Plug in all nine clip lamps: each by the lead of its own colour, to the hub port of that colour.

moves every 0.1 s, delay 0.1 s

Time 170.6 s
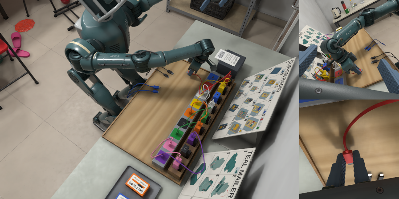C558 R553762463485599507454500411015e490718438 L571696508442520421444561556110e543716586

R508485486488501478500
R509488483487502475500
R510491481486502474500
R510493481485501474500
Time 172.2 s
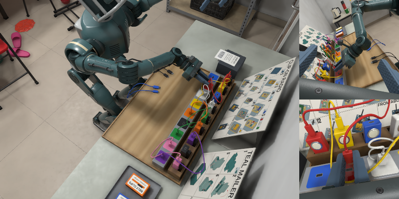C558 R573753438579537451447500415015e477708416 L571696508442520421444561556110e543716586

hold
R501503504
R502506507501500500500
R501507505
R500506501
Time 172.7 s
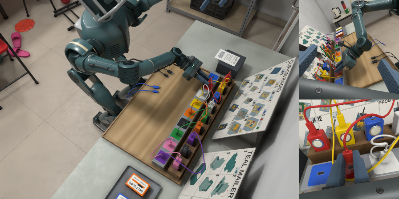C558 R573754440579538452448501415015e478709417 L571696508442520421444561556110e543716586

R500506500
R500507500
R500512500
R500518500
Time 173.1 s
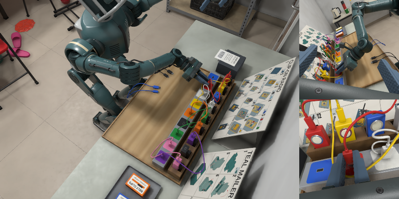C558 R573757440579537452448501415015e479711417 L571696508442520421444561556110e543716586

R500520500
R500521500
R500512500
R500507500
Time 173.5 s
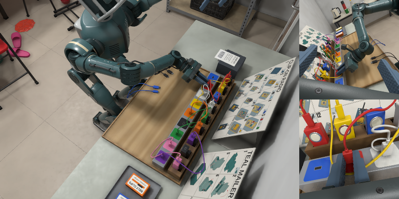C558 R573758440580534451447501415015e480712417 L571696508442520421444561556110e543716586

R500503500
R500500500
R500499500
hold
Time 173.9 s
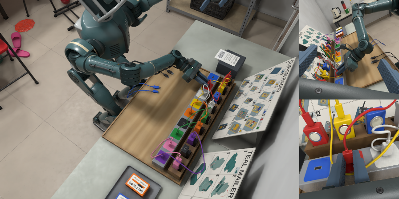C558 R573758440579537452447501415015e479712417 L571696508442520421444561556110e544716586

hold
hold
R500499500500500500510
R500499500500500500504
hold
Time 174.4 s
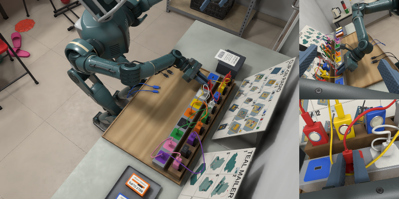C558 R574758440579538452447501415018e479712417 L571696508442520421444561556110e543716586

hold
R499500501
R492498505e498494500
R483495510e496490499
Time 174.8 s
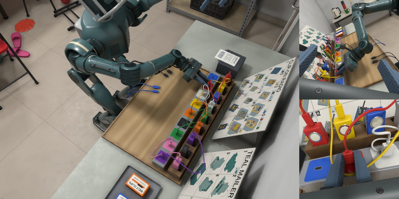C558 R573758440579538452448501415019e479711417 L571696508442520421444561556110e543716586

R470490518e493485498
R461488522501498501500
R464490519503489505500
R472495513504479509500
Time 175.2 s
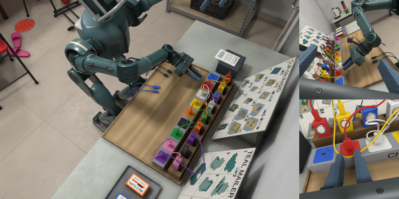C558 R559754448580540455451501413019e473704413 L571696508442520421444561556110e543716586

R478498508504473512500
R481501507504471514500e459491467
R482501506502470514500e460490474
R482501504501470514500e464490481
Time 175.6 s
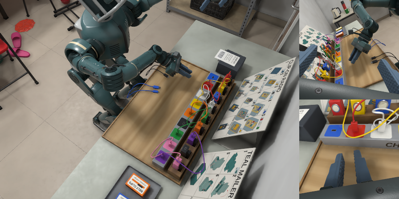C558 R550753451583554486484500401019e461701401 L571696508442520421444561556110e544716586

R484501502499472513500
R486500501498474512500
R485502500497475512500e488505491
R485502499496475511500e495521487
